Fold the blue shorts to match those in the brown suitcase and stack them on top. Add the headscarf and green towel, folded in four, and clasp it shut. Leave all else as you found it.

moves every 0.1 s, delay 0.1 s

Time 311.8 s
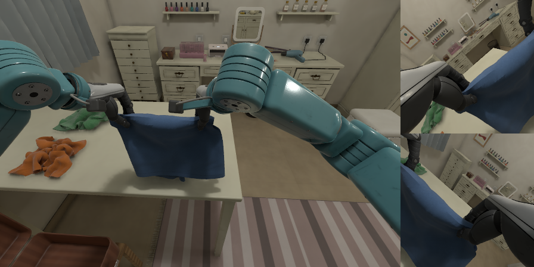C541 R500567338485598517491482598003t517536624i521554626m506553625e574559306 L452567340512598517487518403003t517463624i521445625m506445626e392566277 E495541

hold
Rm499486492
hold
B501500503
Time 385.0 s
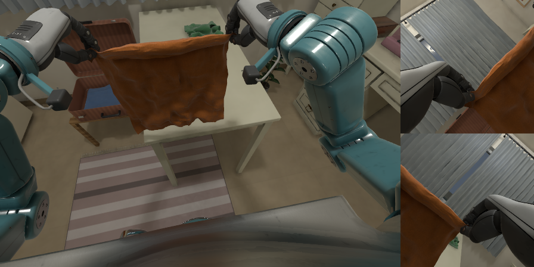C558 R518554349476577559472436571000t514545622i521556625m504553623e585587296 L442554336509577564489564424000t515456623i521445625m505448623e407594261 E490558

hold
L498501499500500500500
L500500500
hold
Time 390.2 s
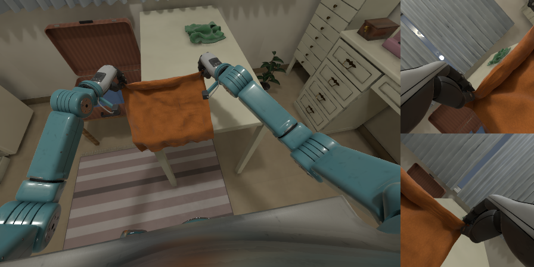C558 R502609389477583551467444576000t514545622i521556625m504553623e570595293 L427609373506583555491555417000t516456623i522445625m505448624e411599257 E490558

R497513518 L496514517
R497514517501500500500 L496513518501500499500
R497513517502500501500 L497513518
R496514518 L497514518501500500500
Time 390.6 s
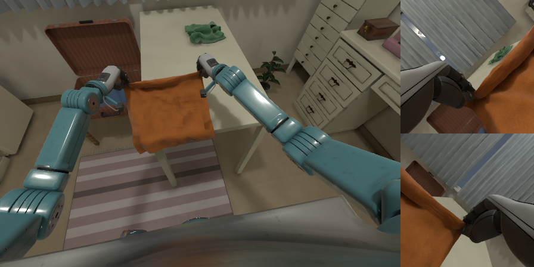C558 R500616397477582552467443575000t514545622i521556625m504553623e563592297 L425616382506582557492557418000t516456623i522446625m505448624e413595265 E490558

R496513519 L496514517
R496514518501500500500 L496514517501500500500
R497514517 L497513517
R497513518 L499513518501501500500
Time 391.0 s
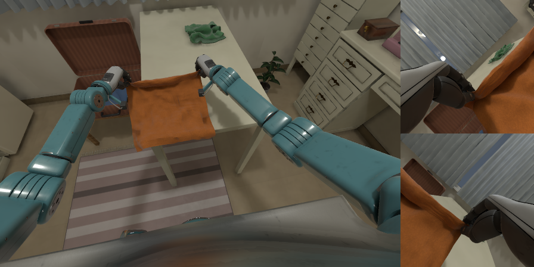C558 R498622405477581553467442574000t514545622i521556625m504553623e555587302 L424622389506581558491558419000t516456623i522446625m505448624e413589272 E490558

R497512517501500500500 L498513517
R498508510 L493508510500499500500
hold
hold
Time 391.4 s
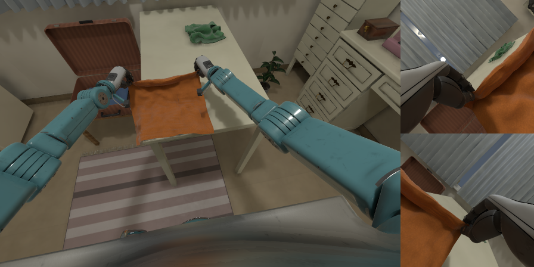C558 R497626411476581554467441574000t514545622i521556625m504553623e548581305 L423626395506581558491559420000t515456623i522446625m505448624e413581279 E490558

L501500500500500500500
hold
hold
hold
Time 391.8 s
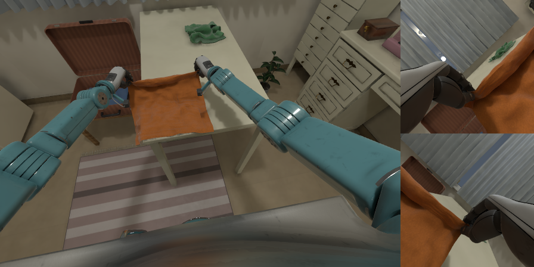C558 R497626411477581554467441574000t514545622i521556625m504553623e548581305 L423626395506581558491559419000t515456623i522446625m505448624e413581279 E490558

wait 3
R501497493 L504497493e505518488
R502494487 L504494487e506528479
R503493483 L500493484e504526478
R502492484 L501492485501500500500e502519481
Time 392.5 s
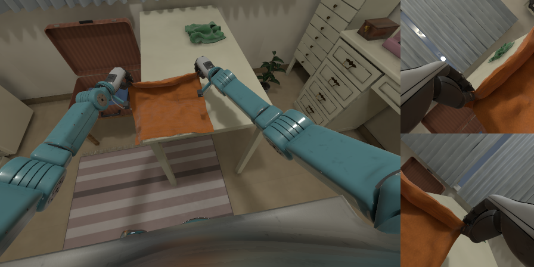C558 R498623406477581554467441574000t514545622i521556625m504553623e554587301 L424624391506581558491559419000t515456623i522446625m505448624e414589273 E490558

R502494484 L502494484
R502495484 L503494484
R503497483500500501500 L504496483
R503498483e514511488 L503498483501500500500
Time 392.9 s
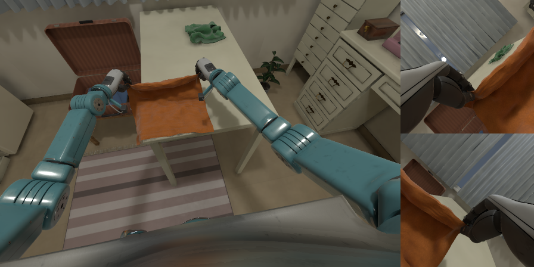C558 R499621399476581554468441574000t514545622i521556625m504553623e559593296 L425621384506581559491559420000t515456623i522446625m505448624e415596265 E490558

R504498483e514510488 L503499483
R504498483501500500500e511510487 L504498483
R504499483 L504498483
R503500483 L504499483501500500500
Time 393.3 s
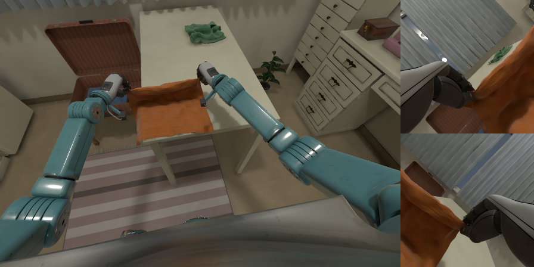C558 R501620392476580555468440573000t514545622i521556625m504553623e564598290 L426620376506580559491560420000t515456623i522446625m505448624e415601257 E490558

R503501483 L504501483
R504503483501500501500 L504503484501500500500
R504504484 L504505484501500500500
R503505484501500501500 L503506484501500499500
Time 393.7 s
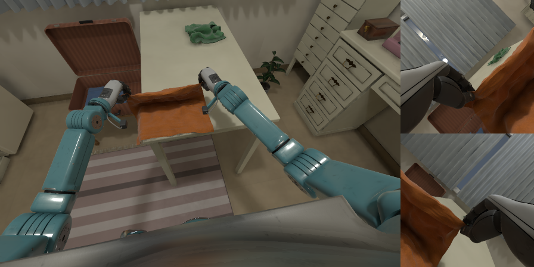C558 R502622384475579555468439573000t514545622i521556625m504553623e568602284 L428621369506579561491561421000t515456623i522446625m505448624e416605250 E490558

R503506484502500500500 L503506484502500499500
R503507483 L503506484
R503507484501500501500 L504507484501500500500
R503507485501500501500 L503508484501500500500
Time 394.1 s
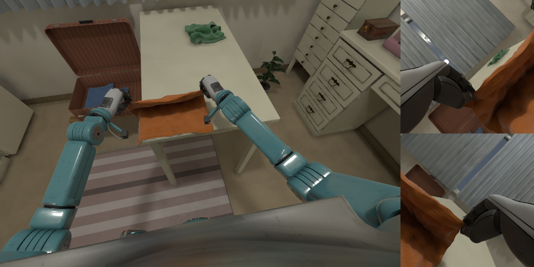C558 R504624377475578557469438572000t514545622i521556625m504553623e569606276 L429624362507578562492563422000t515456623i522446625m505448624e417607242 E490558

R503509485502500501500 L503509485502500500500
R503511485502500501500 L503510486503500500500
R503511486502500501500 L503512487
R503512487502500501500 L503512487502500500500
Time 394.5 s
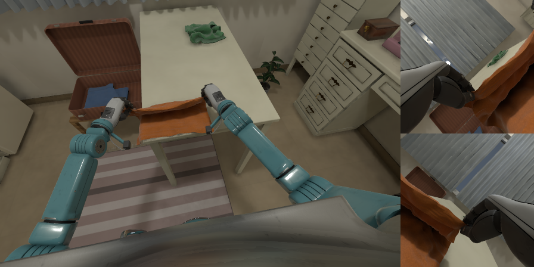C558 R505628371474576559470435570000t514545622i521556625m504553623e569609268 L431628356507576565492565424000t515456623i522446625m505448623e418609235 E490558

R502512487502500501500 L503512487502500500500
R502512487502500501500 L502512487503500499500
R502513488502500501500 L502513488
R503515490502500500500 L502515489502500500500
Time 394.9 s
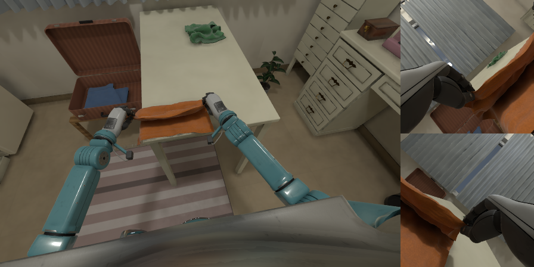C558 R506633366473574561471433568000t514545622i521556625m504553623e568611262 L432633351508574567492567427000t515456623i522446625m505448623e418610231 E490558

R502515490502500500500 L502515490502500500500
R502514490502500501500 L502514490502500500500
R501508494 L501508494
hold
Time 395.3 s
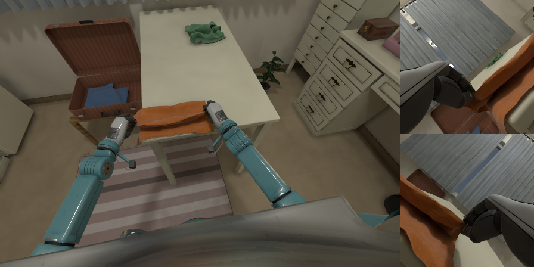C558 R507639362472572563471431566000t514545622i521556625m504553623e564613255 L433639347507572569492570429000t515456623i522446625m505448623e418610226 E490558

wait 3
R500500500
R501500498 L501499498
R502498495 L501498495
R503497493 L501497492
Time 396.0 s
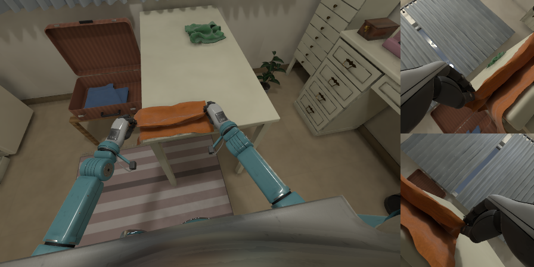C558 R507639362472572563471431566000t514545622i521556625m504553623e564613254 L433639347507572569492569429000t515456623i522446625m505448623e418610226 E490558

R502497492501499500500 L501496492
R502498493 L501498492
R503500493 L501500493
R502503494 L501503494
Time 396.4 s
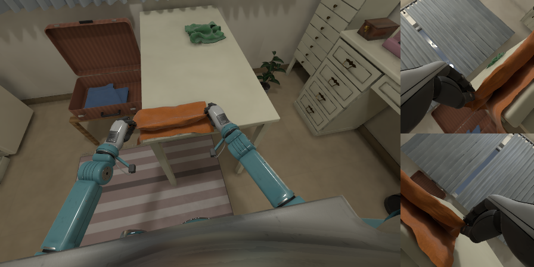C558 R508638359472572564471430566000t514545622i521556625m504553623e566613251 L433637343507572569492570429000t515456623i522446625m505448623e419610222 E490558

R501506496 L501505496
R500507498 L501507498
R500508500 L500509500
R500508502 L499509502
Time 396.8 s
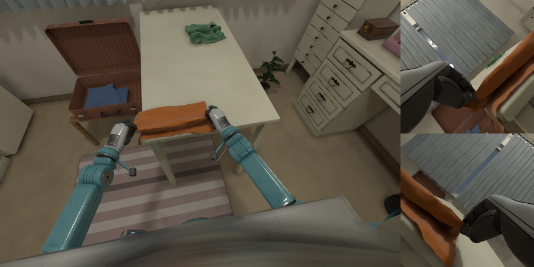C558 R509640357472572564471430566000t514545622i521556625m504553623e565613249 L434640341507572569492569429000t515456623i522446625m505448623e419610221 E490558

R499507504 L499506504
R499506506 L499506506
R499505507 L499505507
R499505507 L498505507
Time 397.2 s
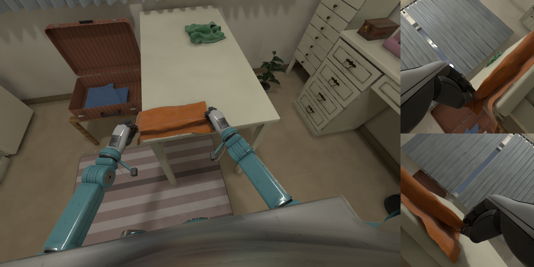C558 R508643359472572564471430565000t514545622i521556625m504553623e563613251 L433643343507572569492569429000t515456623i522446625m505448623e418610224 E490558

R498505507 L498505507
R498504507 L498504507
R499503508 L498503508
R499503509 L499503508
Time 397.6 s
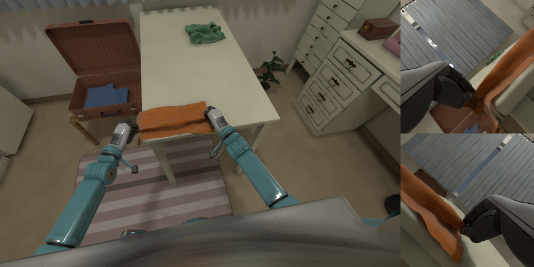C558 R507645362472572564471430565000t514545622i521556625m504553623e561613253 L433645346508572569492570429000t515456623i522446625m505448623e418610227 E490558

R498502508 L498502508
R498501506 L498502506
R500501503 L499501503
hold
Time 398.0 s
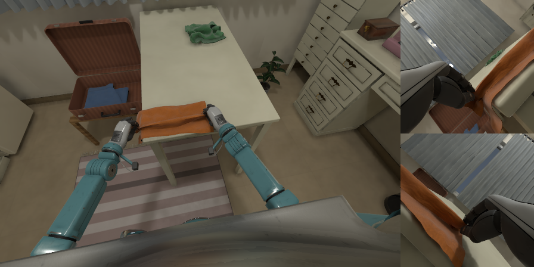C558 R507646365472572564471430565000t514545622i521556625m504553623e560612257 L432646349508572569492570429000t515456623i522446625m505448623e417609231 E490558

hold
R500500500
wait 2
R500501502 L499501503
R500501505 L499503505
R500501506 L498503505
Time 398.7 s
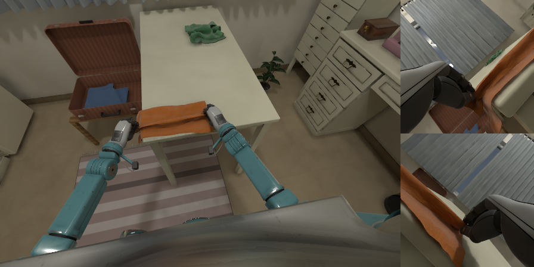C558 R507646366472572564471430565000t514545622i521556625m504553623e559612258 L432646350507572569492570429000t515456623i522446625m505448623e417609232 E490558

R500502506500501500500 L498503505
R500502505 L497503505
R501502504 L497503504
R502501500 L499502500
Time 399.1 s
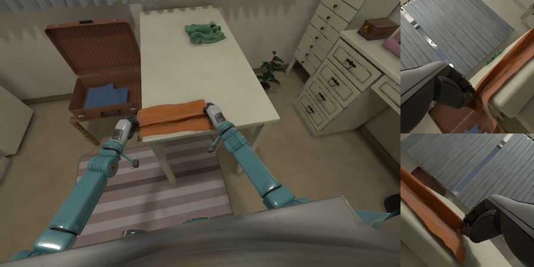C558 R507646368472572564471430566000t514545622i521556625m504553623e558612259 L431647352508572569492570429000t515456623i522446625m505448623e416609234 E490558

R502500497 L500500496
R502500494 L500500493
R502501494 L500500493
R502501493 L501501494
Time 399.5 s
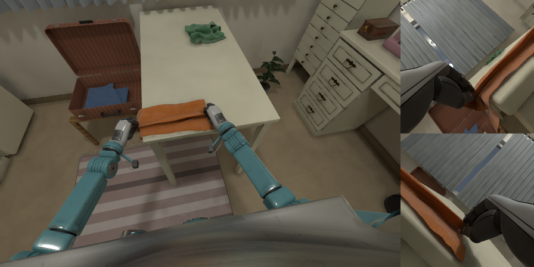C558 R507647366472572564471430566000t514545622i521556625m504553623e558612257 L431647351508572569492569429000t516456623i522445625m505448623e416609232 E490558

R502500494 L501500494
R503500494 L501500494
R502500494 L501501494
R501500496
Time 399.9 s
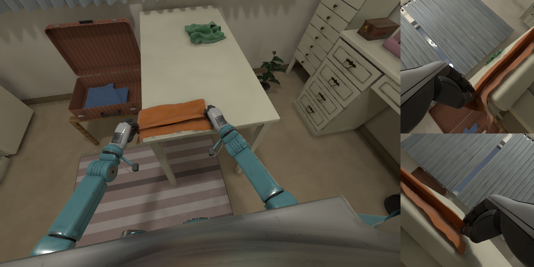C558 R508647364472572564471430566000t514545622i521556625m504553623e559613255 L432648348508572569492569428000t516456623i522445625m505448623e417609229 E490558

L500500499
hold
hold
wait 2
R500496501499500500500 L500495501
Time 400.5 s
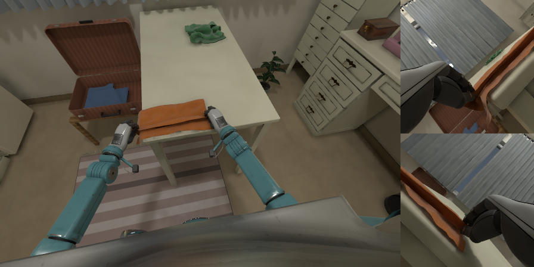C558 R508647363472572564471430566000t514545622i521556625m504553623e559613254 L432648347507572569492570429000t516456623i522445625m505448623e417609229 E490558

R499491503 L500490502
R498489504 L501488503
R497490504500499500500 L501487504
R497489503 L501488504
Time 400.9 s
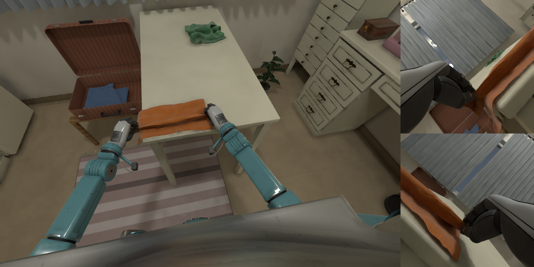C558 R507643364472572563471431566000t514545622i521556625m504553623e561613256 L432644348507572569492569428000t516456623i522445625m505448623e417610229 E490558

R497489503 L501488505
R497489504 L501488505
R497488505 L501488505500499499500
R497488505 L501489505
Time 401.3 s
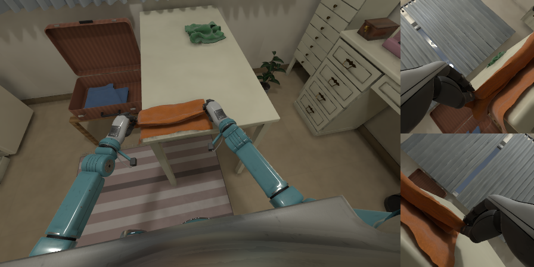C558 R506638366472572563471431566000t514545622i521556625m504553623e564612259 L432638351507572569493569428000t516456623i522445625m505448623e419610230 E490558

R497489504 L501489506
R497489504 L501489506
R496489505e505498509 L501488506
R496489505 L502488505
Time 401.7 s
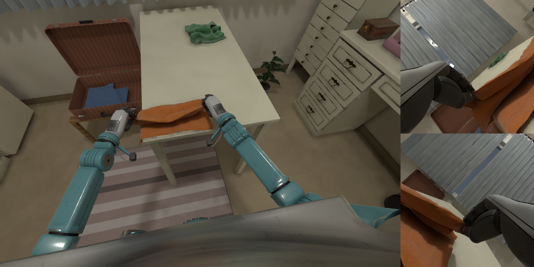C558 R505633368472572563471431566000t514545622i521556625m504553623e565611262 L433633353507572569493569428000t516456623i522445625m505448623e420610232 E490558

R496489504 L502489505
R495489504 L502489506
R495490504 L502490506
R495489505 L503490506
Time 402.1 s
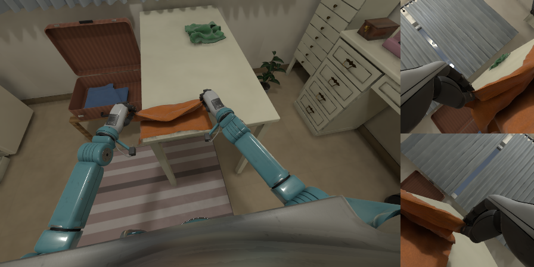C558 R503629370472572563471431566000t514545622i521556625m504553623e566610264 L434629355507572569493569428000t516456623i522445625m505448623e420610233 E490558

R496489505 L503490506
L502493504
R499498501
hold
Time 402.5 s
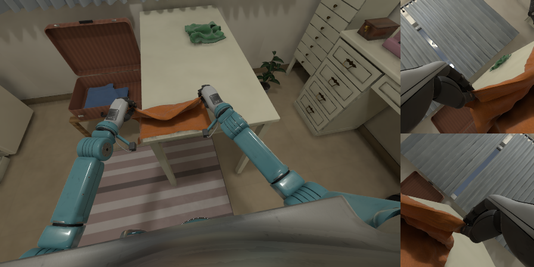C558 R501626371472572563471431566000t514545622i521556625m504553623e566610267 L434626357507572569493569428000t516456623i522445625m505448623e422610235 E490558

hold
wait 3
R500502496 L501502497
R500503493 L502504494
R499504491 L503504492500501501500
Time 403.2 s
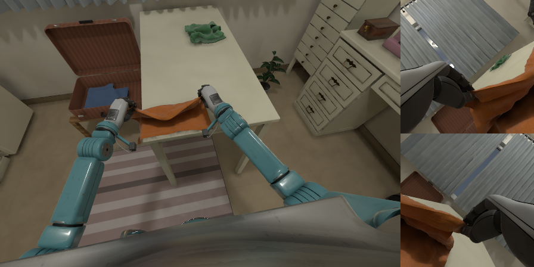C558 R501626371472572563471431566000t514545622i521556625m504553623e566610266 L435626357507572569493569428000t516456623i522445625m505448623e422610235 E490558

R499505491 L504505492
R499505491 L504505492
R499504491501501500500 L504505493
R500505492 L503505493
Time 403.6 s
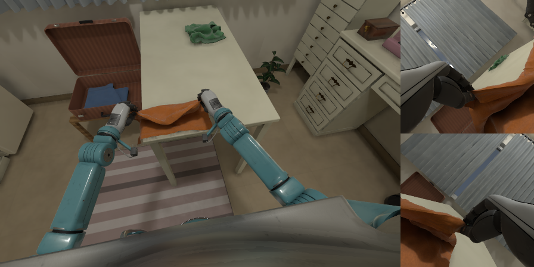C558 R501628366472572563471431566000t514545622i521556625m504553623e564611261 L436628353507572569492569428000t516456623i522445625m505448623e423611231 E490558

R500506493500500500500 L502506493
R501507494 L501507494
R501508494 L501508494
R501508494 L501508494
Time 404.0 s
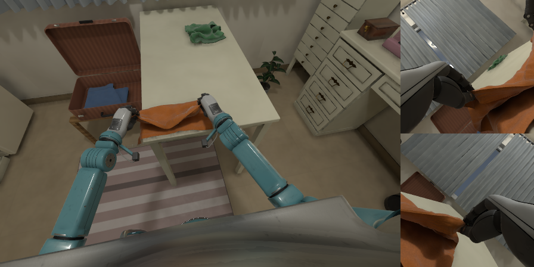C558 R501631363472572564471431566000t514545622i521556625m504553623e563612257 L437631350507572569492569428000t516456623i522445625m505448623e423611228 E490558

R501508494 L501508494
R502508494 L501508494
R501508494 L501508495
R501508495 L501508496
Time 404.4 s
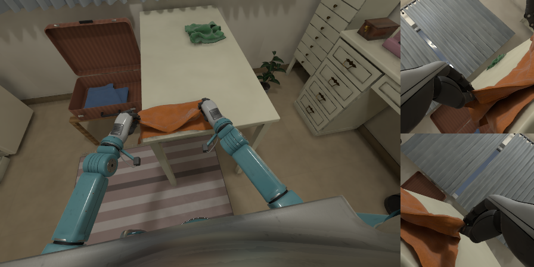C558 R502634361472572564471431566000t514545622i521556625m504553623e562613254 L437634348507572569492569428000t516456623i522445625m505448623e423611226 E490558

R501509496 L501509496
R501509497 L500509496
R501508497 L500508496
R501505498 L500505497
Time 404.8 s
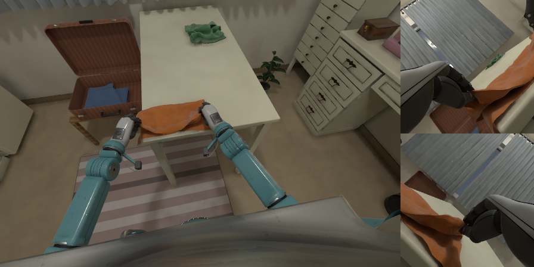C558 R502638359472572564471431566000t514545622i521556625m504553623e561613252 L438638346507572569492569428000t516456623i522445625m505448623e423611225 E490558

R501502499
hold
hold
hold
R502501499 L499501499
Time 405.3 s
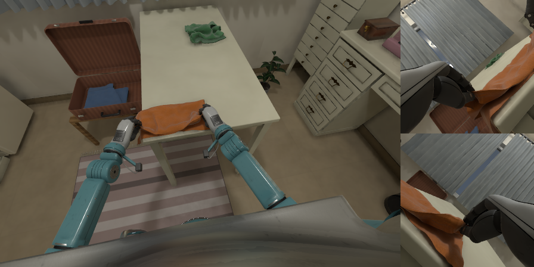C558 R502639359472572564471431566000t514545622i521556625m504553623e560613251 L438639345507572569492569428000t516456623i522445625m505448623e423611225 E490558

R504503497 L498503497
R504503496 L497504496
R504503497 L497503496
R505503497 L497503496
